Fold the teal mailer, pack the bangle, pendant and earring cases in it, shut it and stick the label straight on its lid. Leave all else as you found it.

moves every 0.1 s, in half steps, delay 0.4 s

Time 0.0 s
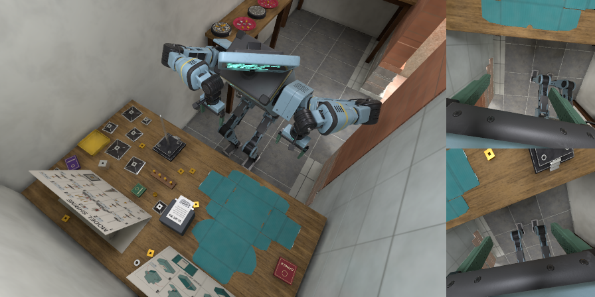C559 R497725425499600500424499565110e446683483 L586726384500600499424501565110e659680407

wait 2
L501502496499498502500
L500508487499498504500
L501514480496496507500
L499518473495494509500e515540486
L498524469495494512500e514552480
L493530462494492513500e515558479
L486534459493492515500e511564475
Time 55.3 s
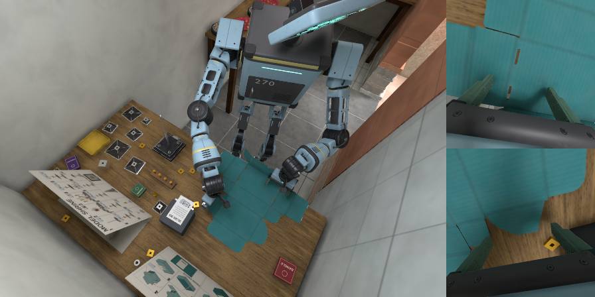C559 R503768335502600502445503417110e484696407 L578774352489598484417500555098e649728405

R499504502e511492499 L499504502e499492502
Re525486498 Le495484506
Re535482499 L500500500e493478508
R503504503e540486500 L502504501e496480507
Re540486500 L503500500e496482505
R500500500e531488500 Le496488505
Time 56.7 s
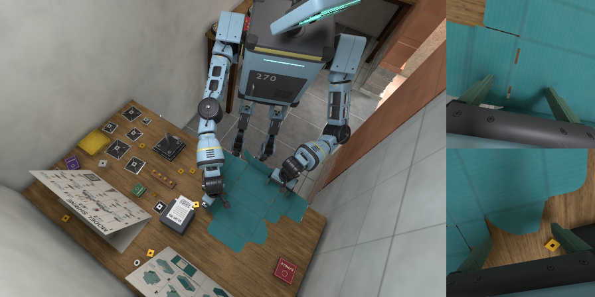C559 R503768335502600502445503417110e495691407 L578774352489598485417500555098e647722408

R476500506500504500500 L477500496500504500500 B498501510
R468500510500506500500 L470500495500506500500 B497501514
R461500514500508500500 L466500494500508500500 B497502517
R459500514500508500500 L463500494500508500500 B496502519
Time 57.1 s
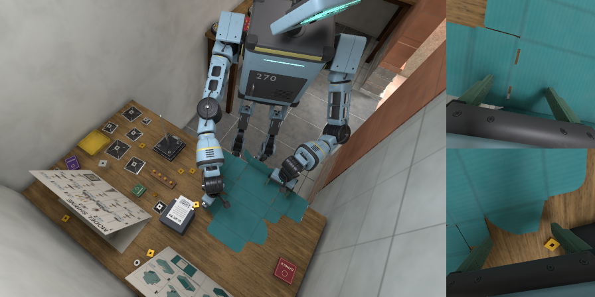C559 R502768335502600502445503416110e494691408 L578774352490598484417500555098e647722408

R457500513500508500500 L462500492500506500500 B496502520
R457498513500508500500 L462500492500506500500 B496502519
R460498513500506500500 L464500493500508500500 B497502517
R468500510500504500500 L470500495500506500500 B497501515
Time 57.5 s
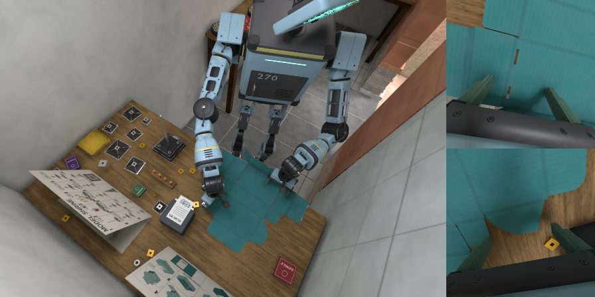C559 R503768335502600502445503417110e489692407 L578774352490598484417500555098e645721410

R476502506500504500500 L477500496499504502500 B498501511
R485500505 L486500498 B499500507
R493500502
hold
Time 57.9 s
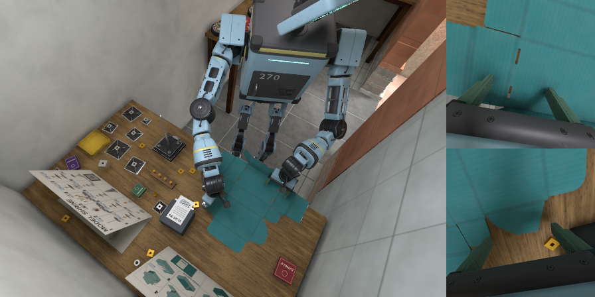C559 R503768335502600502445503416110e486692407 L579774352490598485417500555098e642719413

hold
hold
hold
L500504500
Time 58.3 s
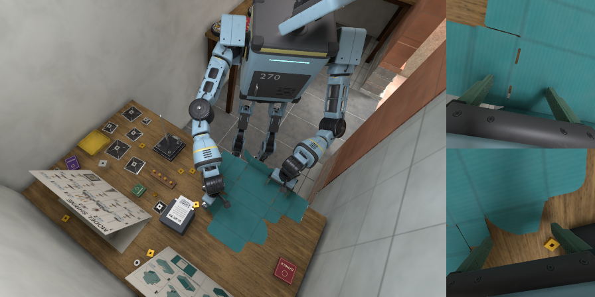C559 R503768335501600502445503416110e485692407 L578774352490598484416500555098e642719414

L500510500
L500512500
L500512500
L499514502
L499516502
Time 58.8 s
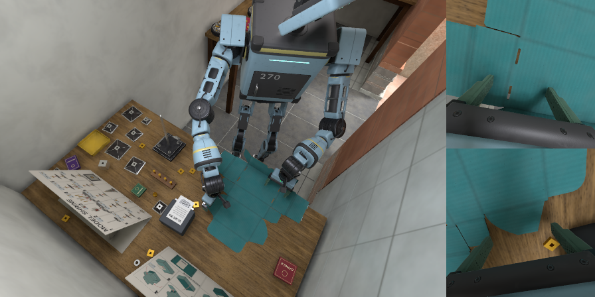C559 R503768335502600502445503416110e486692407 L578775352490598484416500555098e642719414

L499522502
L500526500
hold
hold
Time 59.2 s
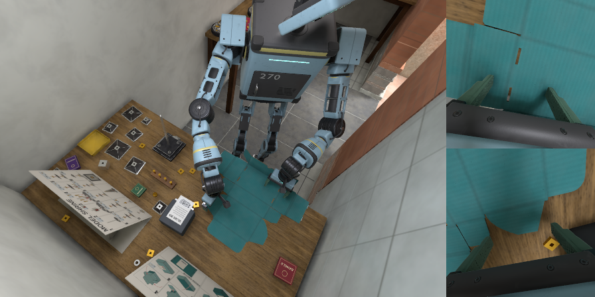C559 R503768335502600502445503416110e486692407 L578776352490598483416501555098e641719415

hold
hold
R498502496
R501514496501500498500 L499528502
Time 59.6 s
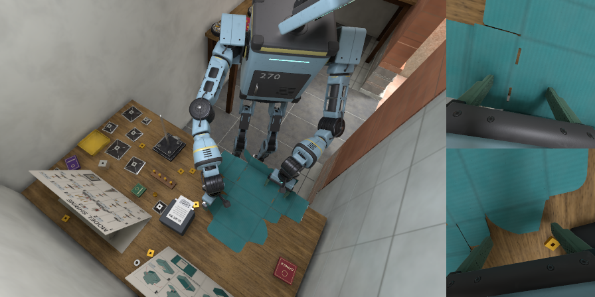C559 R503768336502600502445503416110e486693407 L578776352491598483416502555098e641719415

R504528495504500498500 L499530502
R505534494504498498500
R504532493
R501524496
R500514497
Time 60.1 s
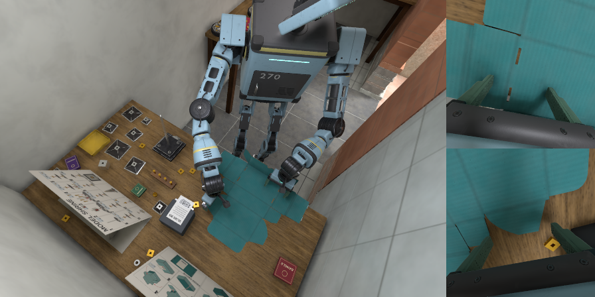C559 R503770336502600503445504416110e489694406 L578776352491598483416502555098e641719415

R501508498
R502506501
R505506504
R506504508
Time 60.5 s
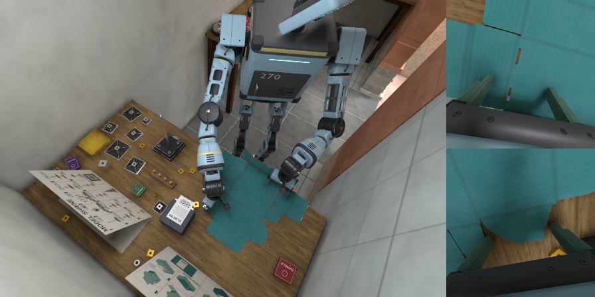C559 R504776335503600504446505416110e496695405 L578776352491598483416502555098e641719415

R509504511
R508504509
hold
hold
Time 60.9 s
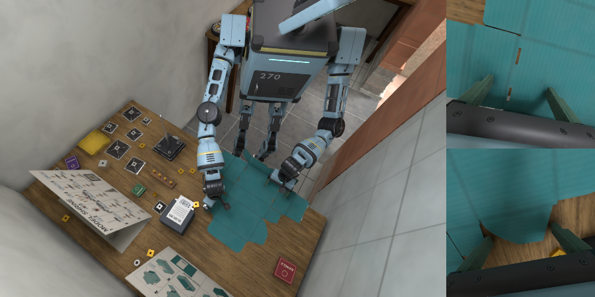C559 R504776336502600503446504416110e492696406 L578776352491598483416502555098e641719415

hold
R505498504
R507490504500498500500
R507482501496498502500
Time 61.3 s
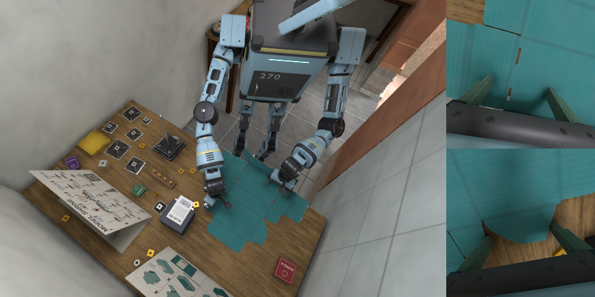C559 R505776337502600503446503416110e490696407 L578776352491598483417502555098e641719415

R509476502493498505500 L500528500
R509470505484498510500
R512466508474498515500
R517460514469498518500
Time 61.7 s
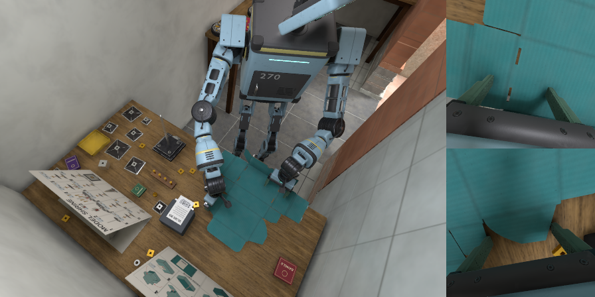C559 R504774337500600501446501416110e486696408 L578776352491598483417502555098e641719414

R523454522466498521500e445478521
R528454529466498518500 L500530500
R532458533468498510500
R520476517487496500500
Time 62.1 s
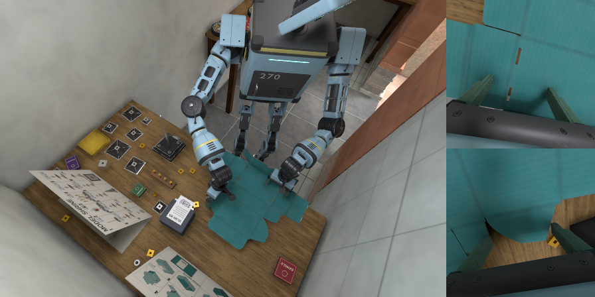C559 R505768339490598486446483418110e477694412 L578776352491598483417502556098e641719414

R493504481519496490500
R474522454537498484500
R477532459537498482500
R482538474531498482500
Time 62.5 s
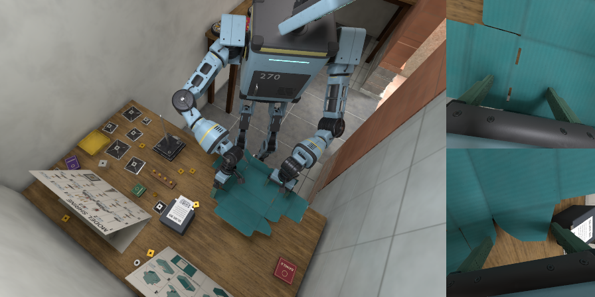C559 R510758345479590462449457425110e466691417 L578776352490598483417502556098e641720414

R486540480527500484500
R487540481524500484500
R492538485520500486500
R494534489516500490500
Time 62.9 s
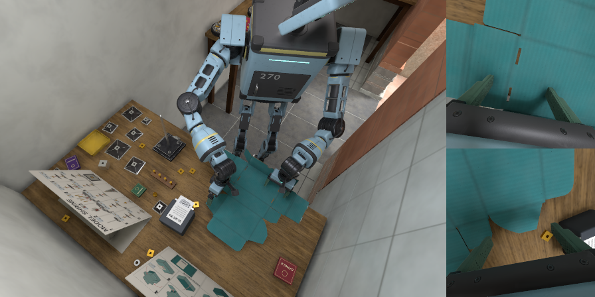C559 R505763337491599487447484417110e475691411 L578776352491598483417502556098e641720414

R495522493511500494500
hold
hold
R497506497
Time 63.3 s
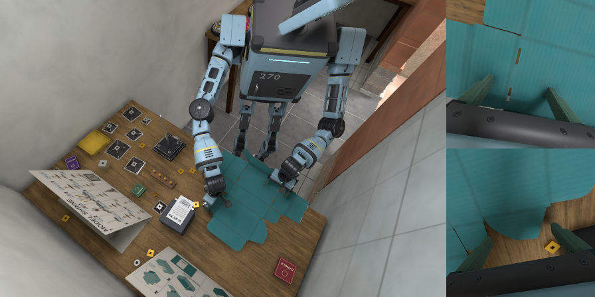C559 R503771335502600503446503416110e490693405 L578776352491598483417502556098e641720414

hold
R500512497
R501520498
R505522504
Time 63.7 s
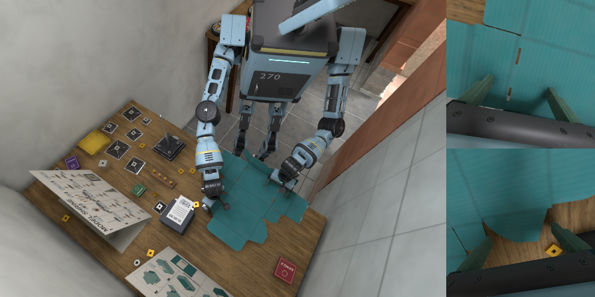C559 R503772334503600504446505416110e493694405 L578776352491598483417502556098e641720414

R508514509
R508508509
R503506508
R505498504
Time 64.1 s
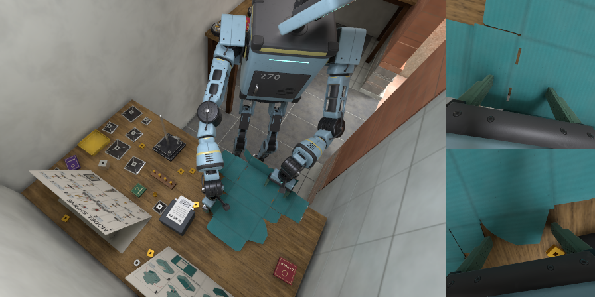C559 R504775335503600504446505416110e494695405 L578776352491598483417502556098e641720414

R503488503
R505478504
R506470505
R509462511
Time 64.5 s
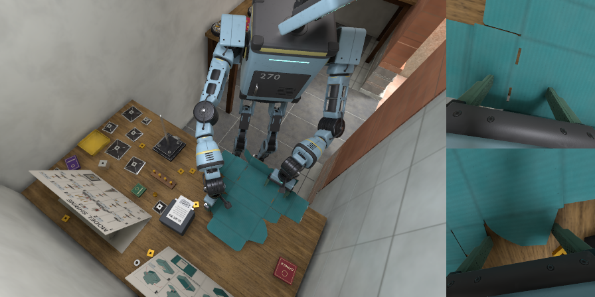C559 R505775337503600504446505416110e489696407 L578776352491598483417502556098e641720414

R511454515e462476507
R516448519e458474509
R520444525500500497500e456478512
R524448531498500493500
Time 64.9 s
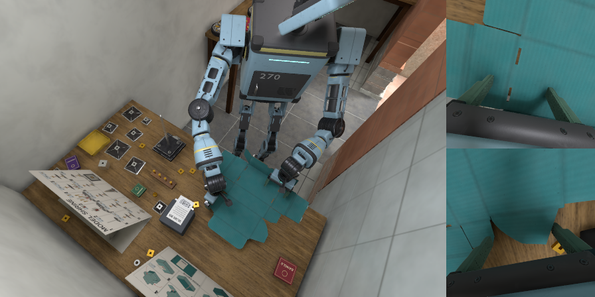C559 R506768339503600503446504416110e483693408 L578776352491598483417502556098e641720414

R525446532498500490500
R525452535496498489500
R526454538493498486500
R529458540493500486500
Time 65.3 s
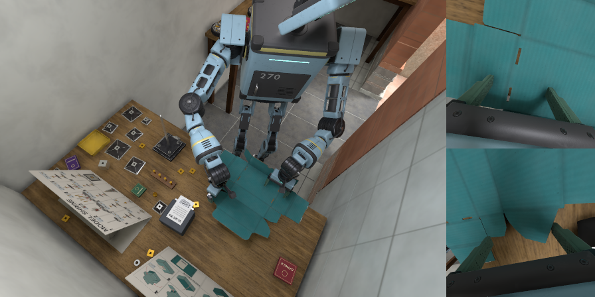C559 R509755344505600502446504416110e472688412 L578776352491598483417502556098e641719414

R530462544493500486500
R532468546493500486500
R532474546495500488496
R528490538496500489500
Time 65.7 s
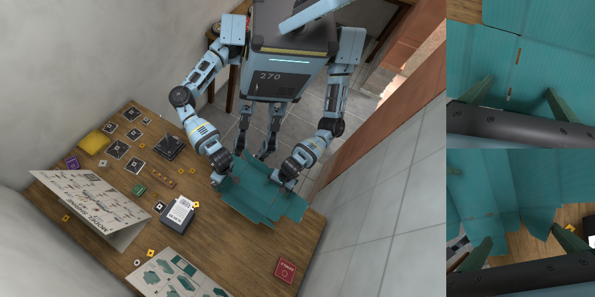C559 R515744353513599496447504416110e462686418 L578776352491598483417502556098e641719415

R523514522495500490491
R516538503491500492500e491512513
R509554487488502492479
R500550479492500493500
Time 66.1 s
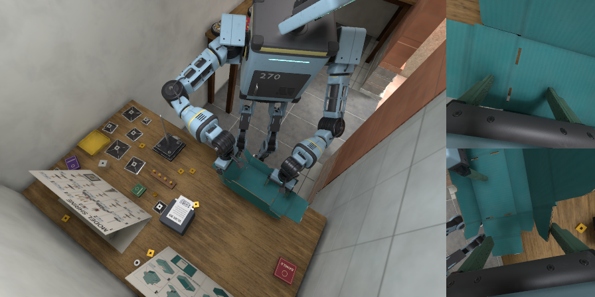C559 R522738364522597491447504415106e455686424 L578776352490598483417502556098e641719415

R494536476497500497473
R490524475498500499500
R490520478501498498473
R492514482
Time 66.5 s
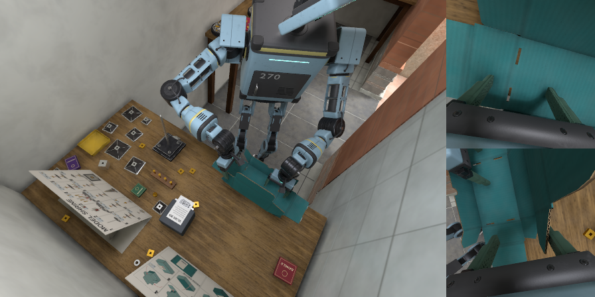C559 R524747363527595483446500416077e454690427 L578776352491598483417502556098e641720414

R493510486502500501473
R495506488
R496506489500500500478
R496502489
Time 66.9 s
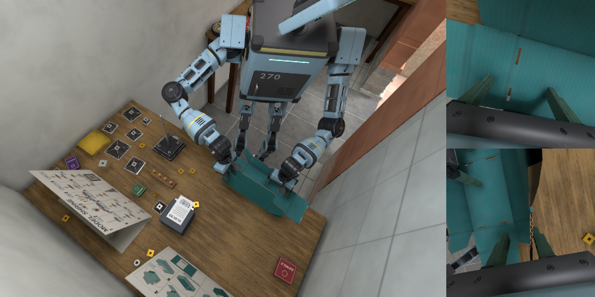C559 R522750359528594482446500416036e455691426 L578776352491598483417502556098e641720414

R501504498
R501504498
hold
hold
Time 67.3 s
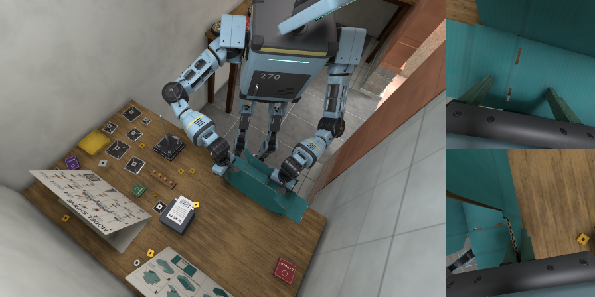C559 R520749356527594480445498417002e456691426 L578776352491598483417502556098e641719414

R508498507507498498500
R516492519511498496500
R521492528514498493500
R525496535518498492500
R527506539522498490500
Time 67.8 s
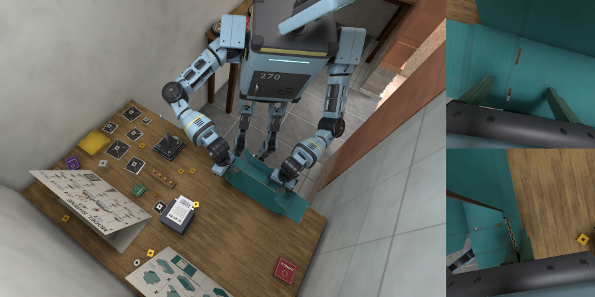C559 R520749357528594482445500416002e455690426 L578776352491598483417502556098e641720414

R527516539523498488500
R524530536523498488500
R521540531522498490500
R516544524518498492500
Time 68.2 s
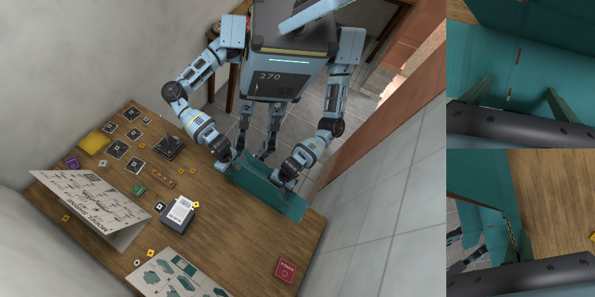C559 R524746363533594488445509417002e455690427 L578776352491598483417502556098e641719414

R511544518514500496500
R506542511508502499500
R503540508506500502500
R503546508
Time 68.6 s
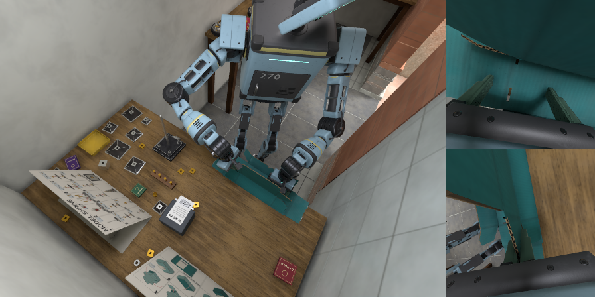C559 R530751371542590503449527418002e456694428 L578776352490598483417502556098e641719414

R503552508 L500532500
R502554507
R502554507502502504500
R500552506
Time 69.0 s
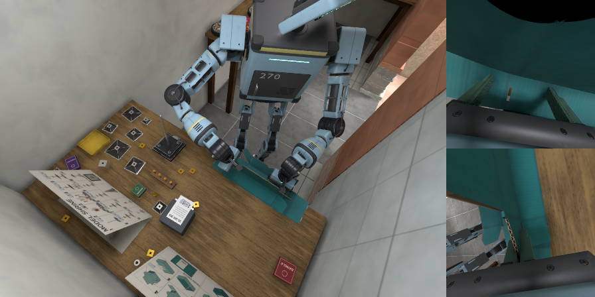C559 R531755373545589506450531419002e457696428 L578776352490598483417502556098e641719415

hold
hold
hold
L500530500
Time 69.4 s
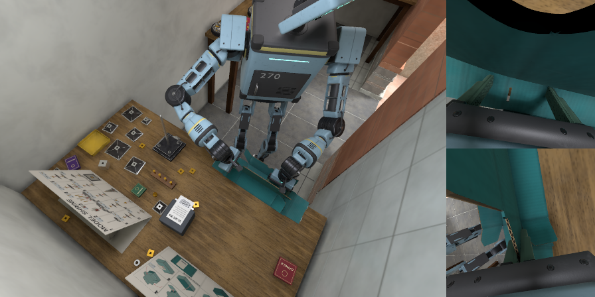C559 R532757374545589507450532419002e458698428 L578776352490598483417502556098e641719414

hold
R494524495
R492510491498502509500e498490496
R489492485494502510500
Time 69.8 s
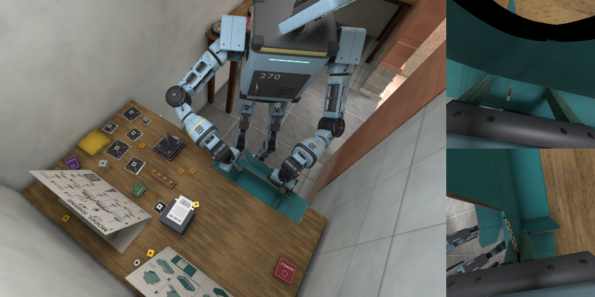C559 R533759375545589507450532419002e458699429 L578776352490598483417502556098e641720414

R483470477487502515500
R479456472479502519500
R478462470467502527500 L500532503
R479476472453500533500
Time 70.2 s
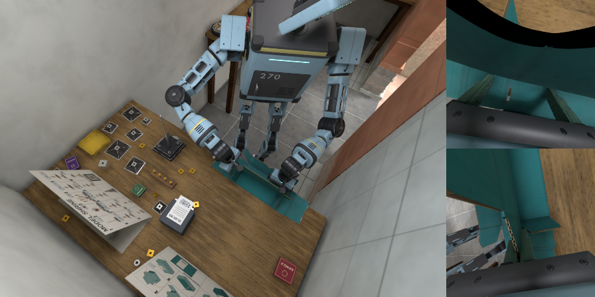C559 R532758374544590506450530419002e457697428 L578776352490598483417501555098e641720414

R481490476446500538500
R484500479443502538500
R489508485451502532500 L500534503
R494512492462500526500
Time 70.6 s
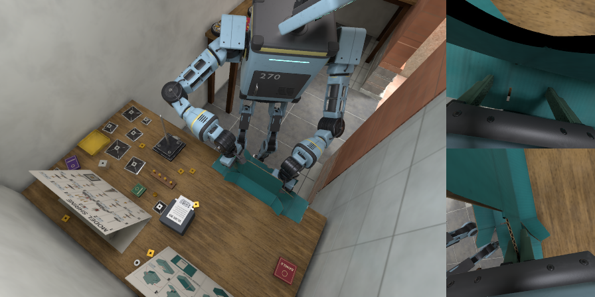C559 R530748370528594482447499415002e454691429 L578776352490598483416502555098e641720414

R495512493476500516500
hold
R492506491508500497500
R489506485522500487500
